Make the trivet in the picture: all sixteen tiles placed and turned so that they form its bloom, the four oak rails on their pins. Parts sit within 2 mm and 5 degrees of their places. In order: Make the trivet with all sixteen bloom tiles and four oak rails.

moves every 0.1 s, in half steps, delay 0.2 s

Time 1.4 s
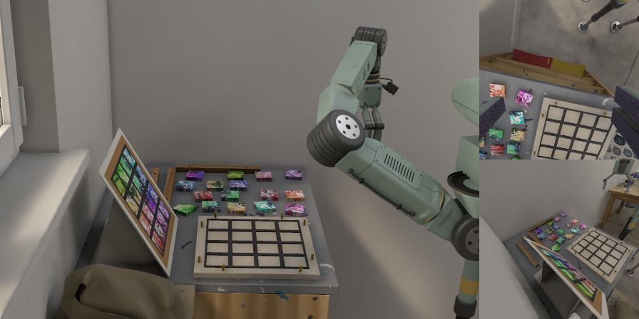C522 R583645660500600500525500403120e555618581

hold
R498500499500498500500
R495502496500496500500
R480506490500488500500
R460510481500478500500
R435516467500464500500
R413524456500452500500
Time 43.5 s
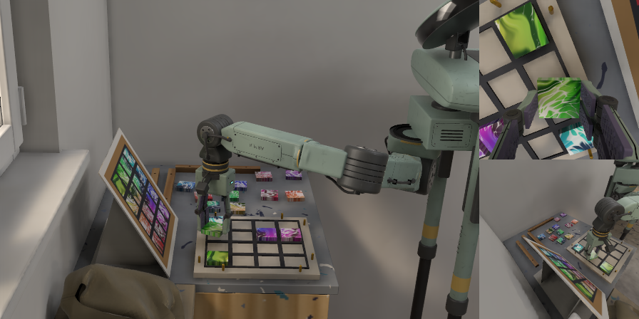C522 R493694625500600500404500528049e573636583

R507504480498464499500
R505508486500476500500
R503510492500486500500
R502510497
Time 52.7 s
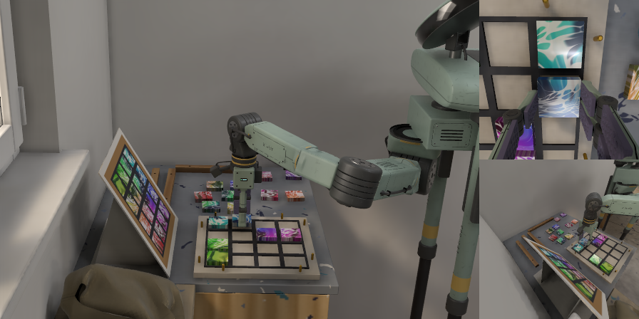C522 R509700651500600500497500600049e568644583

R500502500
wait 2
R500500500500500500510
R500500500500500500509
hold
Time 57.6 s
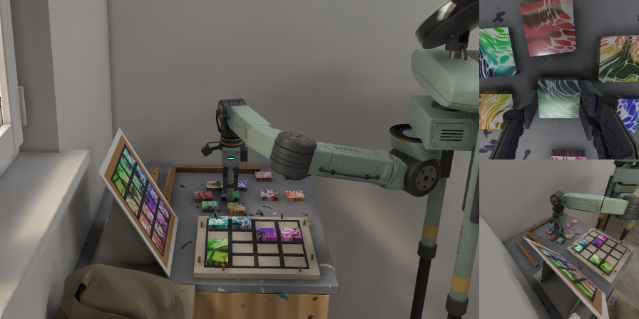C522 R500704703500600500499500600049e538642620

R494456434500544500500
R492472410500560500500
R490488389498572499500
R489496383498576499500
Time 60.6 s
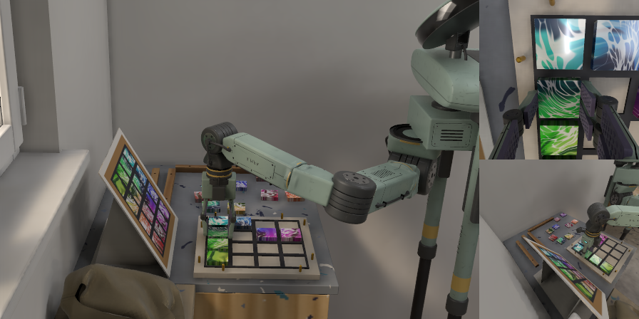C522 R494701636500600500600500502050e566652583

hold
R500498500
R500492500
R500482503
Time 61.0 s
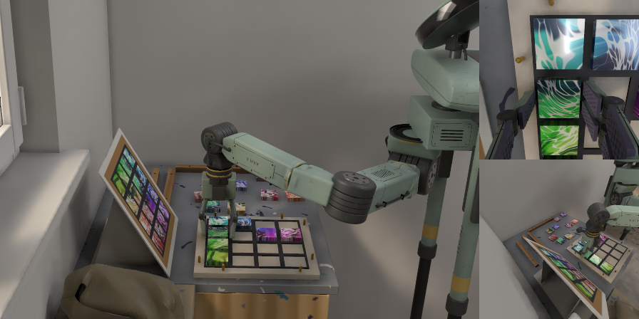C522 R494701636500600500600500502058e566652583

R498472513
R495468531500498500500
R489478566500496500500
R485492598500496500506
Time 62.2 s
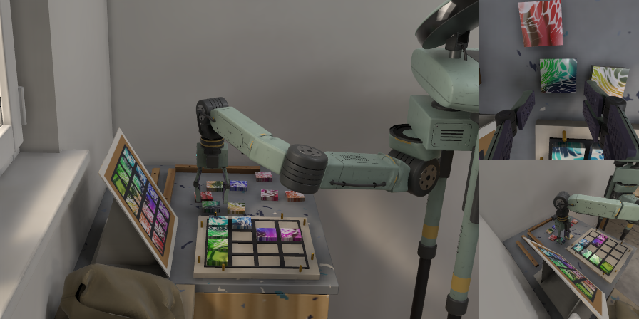C522 R487699682501600499600499508057e541647611

R499504502
hold
hold
hold
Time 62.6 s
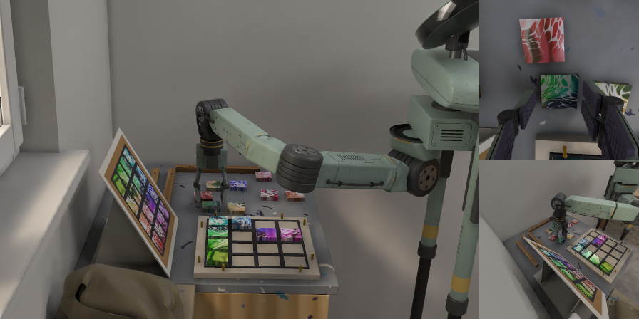C522 R487701684500600500600500509057e540648611

R501508498
R501516498
R500520500
R500516500
R500510500
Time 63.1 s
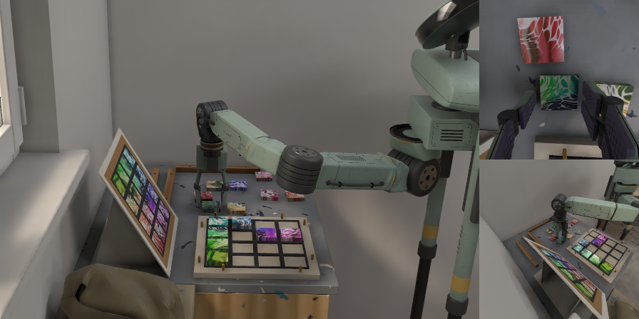C522 R487703684500600500600500509057e541649611

R500504500500500500460
R500502500500500500460
R500500500500500500460
R500500500500500500460
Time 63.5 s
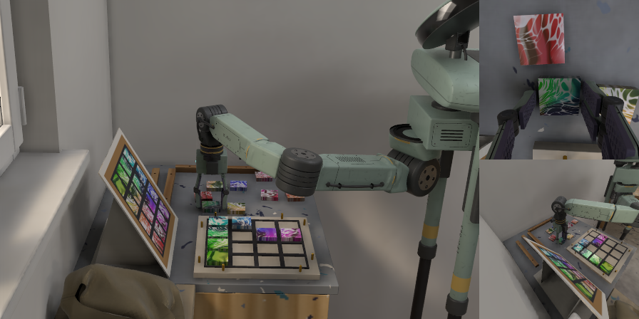C522 R487705684500600500600500509056e540650611

R500500500500500500490
R500500500500500500490
R500500500500500500490
hold
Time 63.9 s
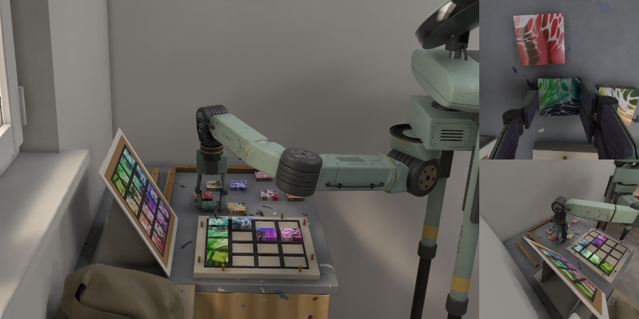C522 R487705684500600500600500509049e540650611

R500498500
R500486500
R500472497500496500500
R505458486500488500500
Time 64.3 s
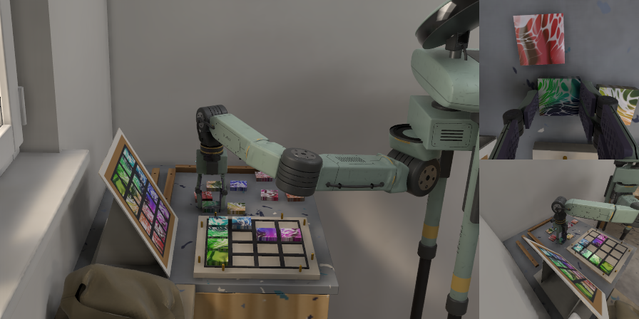C522 R487705684500600500600500509049e540650611

R513452472500476500500
R524456450501456498500
R534466430501438496500
R539482417502426494500
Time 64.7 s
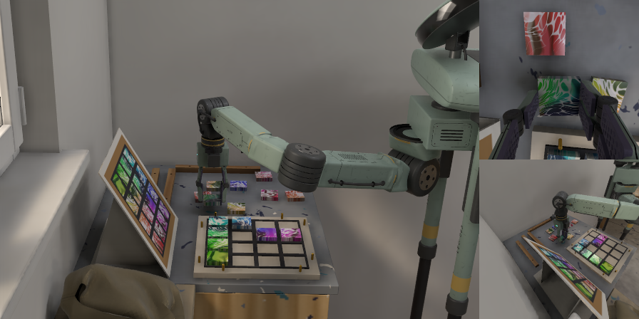C522 R489696680500600500598500521049e544645607

R542492409502420494500
R543500407504418495500e570500427
R544502409504418495500e578496431
R543500407504416495500e586492434
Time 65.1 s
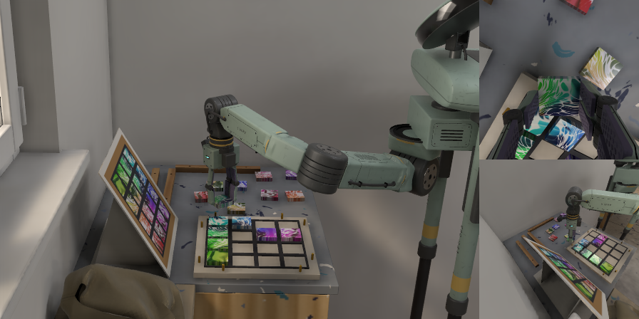C522 R497693663502600502574497567049e557642592

R540500411505420496500e586490444
R537502418504426498500e583494451
R532504432503438500500
R520506455501458498500
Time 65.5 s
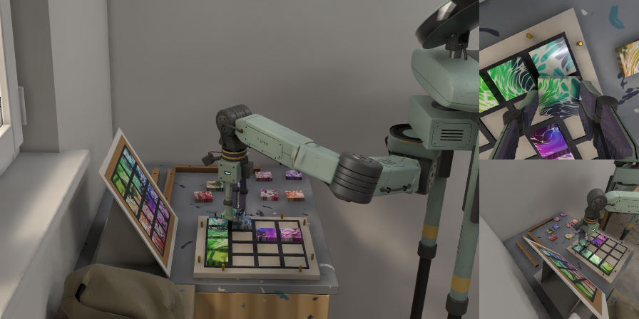C522 R505693644501600507524493597049e575641580

R512508474501476498500
R505508489
hold
R500502500
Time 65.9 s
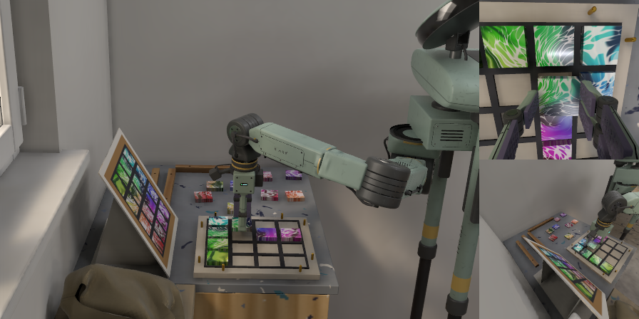C522 R509694636500600509497491600049e582641577

hold
hold
hold
R500508500
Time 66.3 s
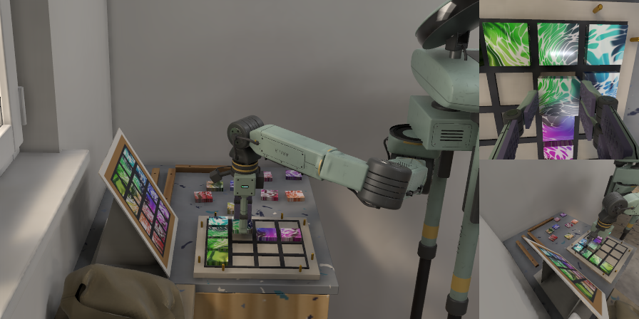C522 R509695635500600509498491600049e582641577

R500518500
R500524500
R500520500
R500514500
hold
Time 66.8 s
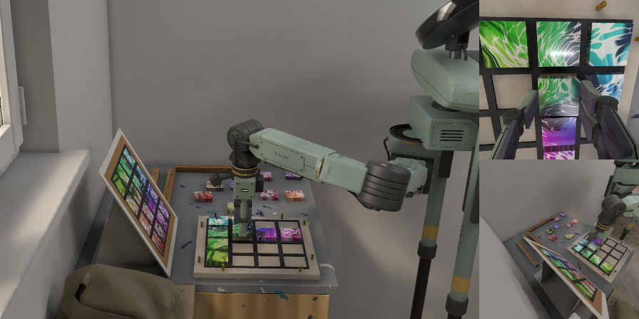C522 R509698635500600508498492600049e582643576

R500502500
hold
hold
R500500500500500500510
R500500500500500500509
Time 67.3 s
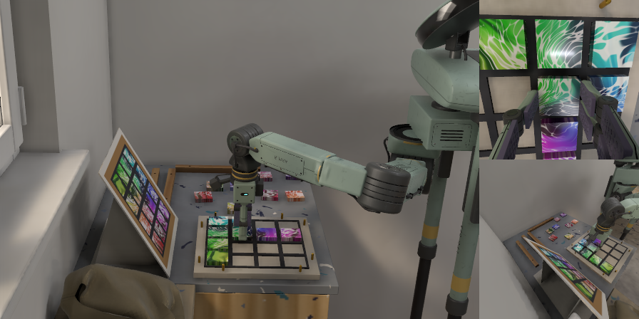C522 R509700635500600508498491600049e582643576

hold
hold
R500496500
R500486500
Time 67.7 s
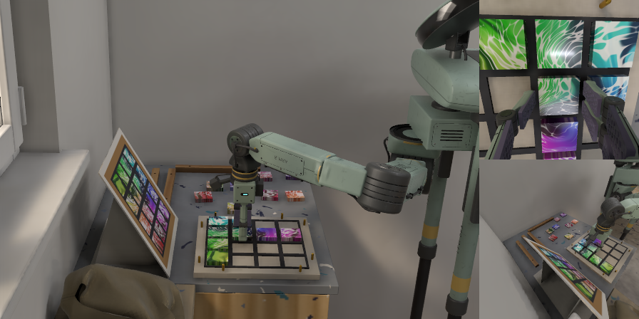C522 R509700635500600508498491600058e582643576

R502478504
R503476510
R508482526
R516490546
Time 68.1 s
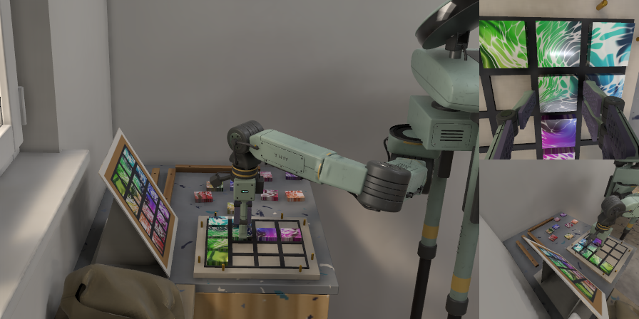C522 R510697636500600508498492600058e582641577

R525498570497500500500
R533500591497502500500
R540500611
R545500622498502499500e439482542
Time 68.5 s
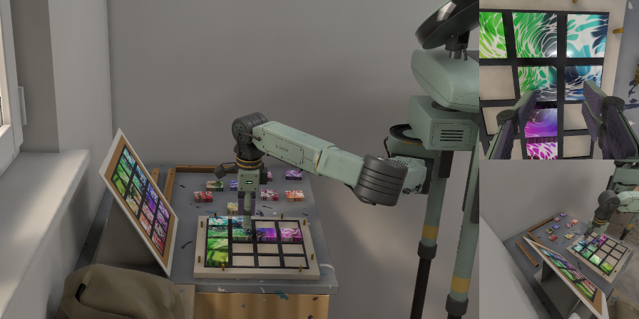C522 R514695647499600507498493600058e577638580

R547500629498502499500e421504551
R548500631498504499500e414508561
R548500631498504499500e416494575
R548500631497502500500e411500588
